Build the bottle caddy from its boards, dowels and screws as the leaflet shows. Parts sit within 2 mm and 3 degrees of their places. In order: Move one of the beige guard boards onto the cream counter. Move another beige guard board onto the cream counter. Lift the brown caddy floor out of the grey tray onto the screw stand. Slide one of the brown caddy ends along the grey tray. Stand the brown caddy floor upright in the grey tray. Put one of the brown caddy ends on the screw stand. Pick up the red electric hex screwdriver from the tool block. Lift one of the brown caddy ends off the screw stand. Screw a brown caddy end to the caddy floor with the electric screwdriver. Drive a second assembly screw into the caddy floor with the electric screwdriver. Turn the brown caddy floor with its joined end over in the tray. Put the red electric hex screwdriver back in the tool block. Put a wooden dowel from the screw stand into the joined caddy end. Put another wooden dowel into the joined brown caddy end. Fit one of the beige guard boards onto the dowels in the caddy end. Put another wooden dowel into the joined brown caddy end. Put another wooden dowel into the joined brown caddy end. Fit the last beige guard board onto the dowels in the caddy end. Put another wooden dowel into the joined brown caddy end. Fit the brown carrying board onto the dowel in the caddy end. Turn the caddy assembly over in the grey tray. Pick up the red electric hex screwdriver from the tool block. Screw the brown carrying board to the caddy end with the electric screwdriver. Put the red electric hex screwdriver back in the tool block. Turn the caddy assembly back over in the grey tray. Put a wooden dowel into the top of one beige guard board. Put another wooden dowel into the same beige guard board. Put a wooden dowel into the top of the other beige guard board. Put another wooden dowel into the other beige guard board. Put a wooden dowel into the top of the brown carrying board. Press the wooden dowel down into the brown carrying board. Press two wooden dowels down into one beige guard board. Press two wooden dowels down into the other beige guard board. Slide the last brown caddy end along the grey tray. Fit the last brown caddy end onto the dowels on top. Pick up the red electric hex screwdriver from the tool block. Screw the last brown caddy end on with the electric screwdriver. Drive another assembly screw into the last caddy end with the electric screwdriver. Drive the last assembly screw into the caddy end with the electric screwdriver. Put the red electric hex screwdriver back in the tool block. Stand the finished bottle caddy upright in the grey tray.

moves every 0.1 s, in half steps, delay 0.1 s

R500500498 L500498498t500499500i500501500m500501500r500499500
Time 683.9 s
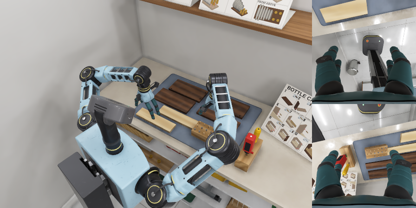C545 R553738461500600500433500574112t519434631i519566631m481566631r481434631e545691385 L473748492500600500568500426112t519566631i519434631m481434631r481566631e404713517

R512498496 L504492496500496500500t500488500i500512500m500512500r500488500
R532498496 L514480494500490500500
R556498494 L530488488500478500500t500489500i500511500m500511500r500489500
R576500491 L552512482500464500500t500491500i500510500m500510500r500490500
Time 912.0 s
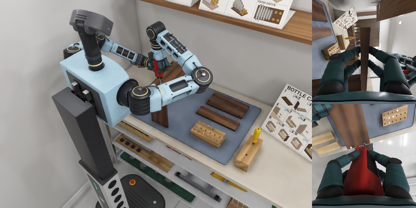C545 R491712524499600499561499421015t519485628i519516629m481518629r481481630e535689471 L503748571581493442489401496008t519513630i519488630m481488630r481512630e399704587

Ri501457465m501456466r501546464
Ri501457465m501456466r501546464
Ri501457465m501456466r501546463
Ri501457465m501456466r501546463
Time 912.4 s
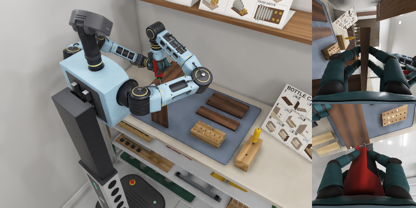C545 R491712524500600499561499421015t519485628i519516629m481518629r481481630e535689471 L503748571581493442489401496008t519513630i519488630m481488630r481512630e399704587

R498498494i501457465m501456466r501546463 L496498496498500500500
R500498490i501457465m501456466r501546463 L492498494
R500498488i501457465m501456466r501546463
R500498490i501457465m501456466r501546463
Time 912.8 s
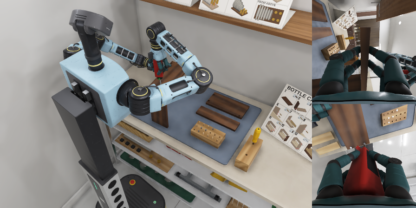C545 R491712524499600499561499421015t519485628i519516629m481518629r481481630e535689471 L502748571582493443489401496008t519513630i519488630m481488630r481512630e399704587

Ri501457465m501456466r501546463
Ri501457465m501456466r501546463
R500498496500498500500i501457465m501456466r501546463
Ri501457465m501456466r501546463
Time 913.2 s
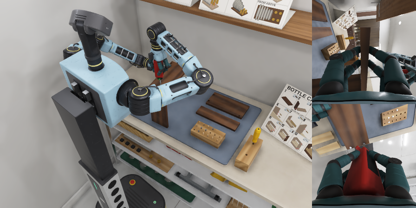C545 R492712523499600499561500421015t519485628i519516629m481518629r481481630e535689470 L502748571582493443489401496008t519513630i519488630m481488630r481512630e399704587

Ri501457465m501456466r501546463
Ri501457465m501456466r501546463
Ri501457465m501456466r501546463
Ri501457465m501456466r501546464 Li499543463m499544460r499457464
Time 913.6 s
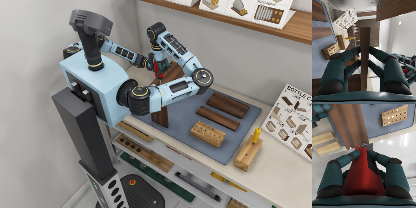C545 R492712523499600500561500421015t519485628i519516629m481518629r481481630e536689469 L502748571582493443489401496008t519513630i519488630m481488630r481512630e399704587

Ri501457465m501456466r501546463
R498500496i501457465m501456466r501546463
Ri501457465m501456466r501546463
R498502496i501457465m501456466r501546463
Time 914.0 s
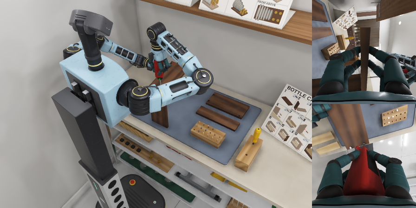C545 R492712523499600500561500421015t519485628i519516629m481518629r481481630e536689469 L502748571582493443489401496008t519513630i519488630m481488630r481512630e399704587

Ri501457465m501456466r501546463
R498504496i501457465m501456466r501546463
Ri501457465m501456466r501546463
R498504496i501457465m501456466r501546463
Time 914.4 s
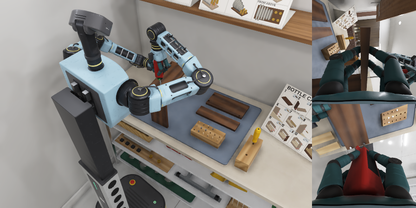C545 R492712523499600500561500420015t519485628i519516629m481518629r481481630e536690469 L502748571582493443489401496008t519513630i519488630m481488630r481512630e399704587

R498506496i501457465m501456467r501546464
Ri501457465m501456467r501546463
R500508496i501457465m501456467r501546463e496514504
Ri501457465m501456467r501546463e498516500
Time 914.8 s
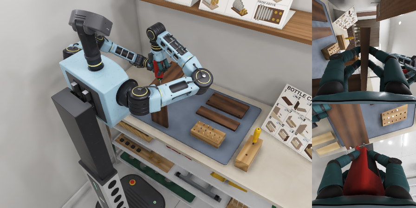C545 R491713523499600500561500420015t519485628i519516629m481518629r481481630e536690469 L502748571582493443489401496008t519513630i519488630m481488630r481512630e399704587

R500510496i501457465m501455466r501546463
Ri501457465m501455466r501545463
Ri501457465m501455466r501545463
Ri501457465m501455466r501545463
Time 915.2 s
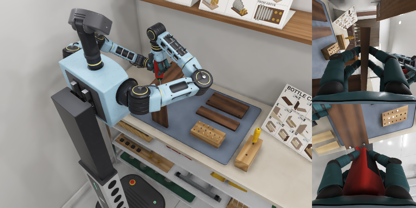C545 R492713523499600499563500422015t519484628i519516629m481518630r481482630e535691470 L502748570581493442489401496008t519513630i519488630m481488630r481512630e399704587

Ri501457465m501455466r501545464
Ri501457465m501455466r501545464
Ri501457465m501455466r501545464
Ri501457465m501455466r501545464
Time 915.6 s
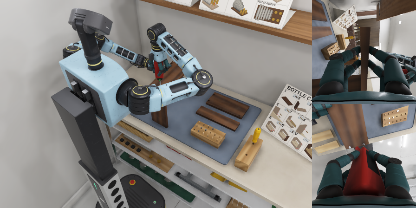C545 R492713523499600499563500423015t519484628i519516629m481518630r481482629e535691470 L502748570581493442489401496008t519513630i519488630m481488630r481512630e400704587

Ri501457465m501455466r501545464
Ri501457465m501455466r501545464
Ri501457465m501455466r501545464
Ri501457465m501455465r501545464 L498498500
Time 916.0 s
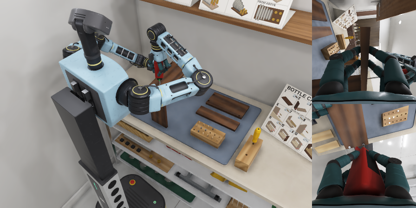C545 R491713523499600499564500423015t519484628i519516629m481518630r481482629e535691470 L502748570581493442489401496008t519513630i519488630m481488630r481512630e400704587

Ri501457465m501455465r501545464
Ri501457465m501455465r501545464
Ri501457465m501455465r501545464
Ri501457465m501455465r501545464
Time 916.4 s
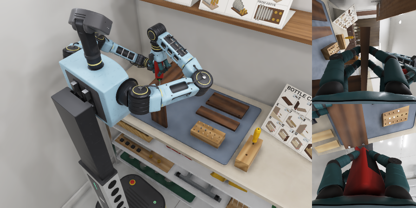C545 R491713523498600499564501423016t519484628i519516629m481518630r481482629e535691470 L502748571581493442489401496008t519513630i519488630m481488630r481512630e400704587

Ri501457465m501455465r501545464
Ri501457465m501455465r501545464
Ri501457465m501455465r501545464
Ri501457465m501455466r501545464
